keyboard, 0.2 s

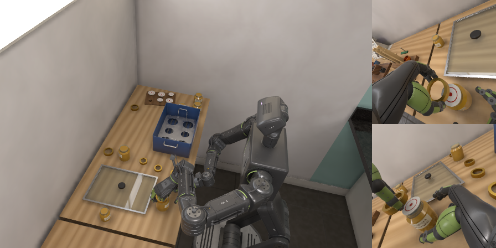R 24 1293 841, -61 44 -66, -74 1 68, 91, tips 15 -6 124, 23 99 125, 6 101 125, -10 40 66, -21 39 59. L -15 1223 784, 0 100 0, 91 0 42, 51, tips 15 -12 124, 24 -78 125, 6 -78 126, -10 -42 56, -22 -42 51. Base. Camera 1348, 6 68 73, 100 -9 0

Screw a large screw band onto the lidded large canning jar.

R> a13 f9 s16 x1 thumb 0 -2 -1 middle 0 -1 0 L> x15
